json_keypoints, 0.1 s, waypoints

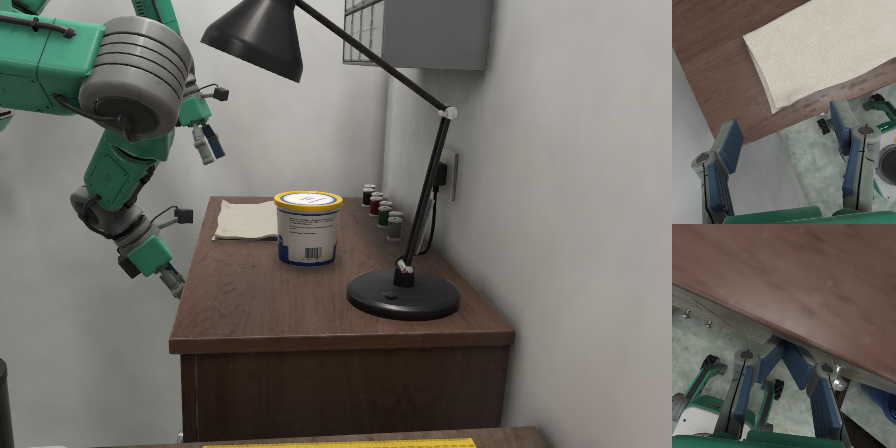R 410 -70 790, 56 11 -82, 19 -98 0, 0. L 449 305 971, 40 -11 -91, -25 -97 0, 80. Camera 472 -1050 1186, 18 95 -26, 98 -18 4
{"right": {"points": [342.7, -83.0, 888.3, 407.9, -60.5, 789.5, 411.6, -80.2, 789.6]}, "left": {"points": [400.4, 318.7, 1080.1, 436.1, 257.1, 971.3, 461.5, 353.6, 970.8]}}

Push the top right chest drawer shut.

{"right": {"points": [352.5, -83.2, 889.5, 419.6, -61.0, 792.0, 423.2, -80.7, 792.1]}, "left": {"points": [401.1, 319.4, 1079.5, 436.7, 257.8, 970.7, 462.0, 354.3, 970.2]}}
